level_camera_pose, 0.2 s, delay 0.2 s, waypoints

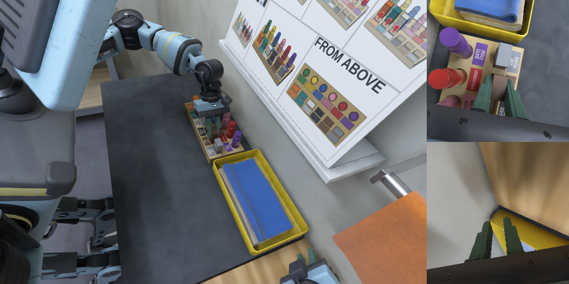R 281 574 128, 41 61 68, -66 71 -24, 20. L 51 570 519, 14 91 -39, -93 -1 -36, 19. Base. Camera 1440, 7 77 64, 100 -9 0
R570644282541561568434571476020 L513642380514591461407499464019 B500500500

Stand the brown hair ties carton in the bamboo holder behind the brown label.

L513644380515590460407500464016 B500499500
